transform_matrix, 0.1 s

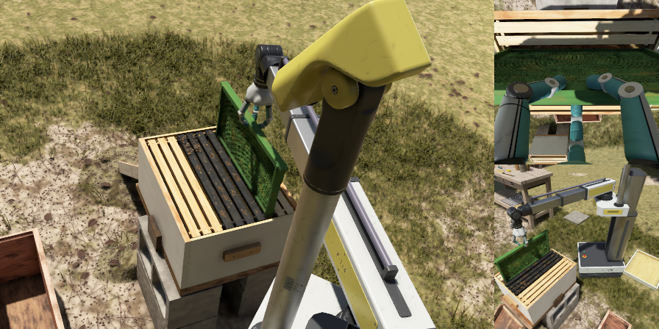R 744 534 883, -2 3 -100, -95 -32 1, 34, tips 0 -24 146, 21 11 145, -23 13 147. Camera -570 116 1894, 72 23 -66, 41 -90 14
matrix: 0.319 -0.947 -0.023 0.744 -0.947 -0.320 0.026 0.534 -0.032 0.013 -0.999 0.883; gripper: 0.034; thumb: 0.000 -0.024 0.146; index: 0.021 0.011 0.145; middle: -0.023 0.013 0.147

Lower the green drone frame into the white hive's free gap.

matrix: 0.319 -0.947 -0.023 0.743 -0.947 -0.320 0.027 0.534 -0.033 0.013 -0.999 0.855; gripper: 0.019; thumb: 0.000 -0.020 0.144; index: 0.015 0.010 0.143; middle: -0.015 0.008 0.143
